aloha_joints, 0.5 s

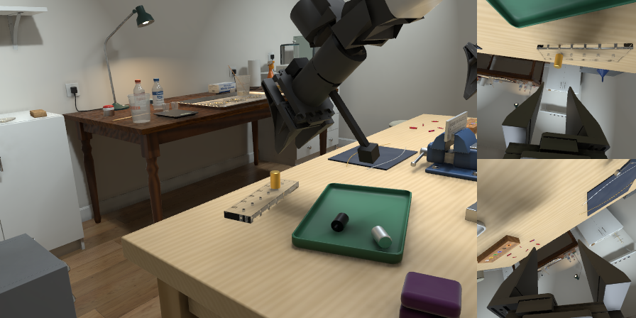R joints -10 -41 141 36 79 14, 296 -300 967, 70 6 -71, 23 93 30, 75. L joints 9 -8 129 10 89 0, 438 241 949, 75 -12 -65, 16 99 0, 44. Camera 42 768 1115, 68 -68 -27, -72 -69 -5
[0.151, -0.131, 2.245, 0.169, 1.561, -0.008, 0.59, -0.181, -0.719, 2.466, 0.633, 1.385, 0.252, 1.00]

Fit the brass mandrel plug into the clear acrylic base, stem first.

[0.151, -0.180, 2.182, 0.355, 1.561, -0.008, 0.59, -0.181, -0.719, 2.466, 0.633, 1.385, 0.252, 1.00]
